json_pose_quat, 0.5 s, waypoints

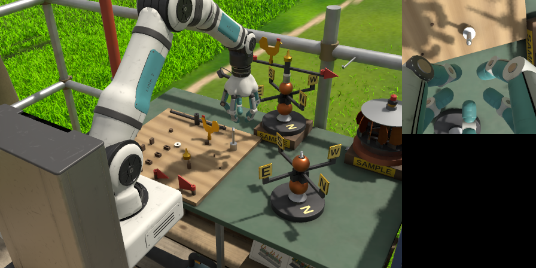R 660 17 171, -1 0 -100, 32 -95 0, 37, tips 0 -27 146, 27 -9 146, 15 21 146, -15 22 146, -26 -9 146. Base. Camera -421 -590 901, 68 49 -54, 56 -83 -5
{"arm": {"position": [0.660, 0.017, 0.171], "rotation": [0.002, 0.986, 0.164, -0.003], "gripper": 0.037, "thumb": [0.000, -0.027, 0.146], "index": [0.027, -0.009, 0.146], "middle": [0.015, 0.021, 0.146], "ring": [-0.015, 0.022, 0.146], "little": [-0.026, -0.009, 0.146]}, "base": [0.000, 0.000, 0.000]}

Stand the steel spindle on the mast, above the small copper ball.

{"arm": {"position": [0.671, 0.055, 0.134], "rotation": [0.001, 0.984, 0.176, 0.002], "gripper": 0.038, "thumb": [0.000, -0.027, 0.147], "index": [0.026, -0.009, 0.147], "middle": [0.015, 0.022, 0.147], "ring": [-0.016, 0.022, 0.147], "little": [-0.026, -0.008, 0.147]}}
